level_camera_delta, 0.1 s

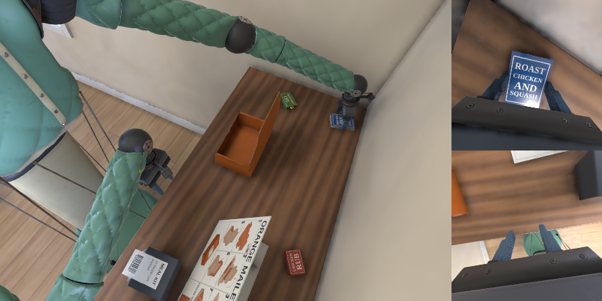R -176 799 368, 22 97 -10, -41 0 -91, 51. L 564 926 753, 17 98 -3, -16 0 -99, 74. Base. Camera 1801, 3 85 53, 100 -3 0

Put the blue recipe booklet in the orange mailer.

R500500500 L495481501500500500494 B500500500
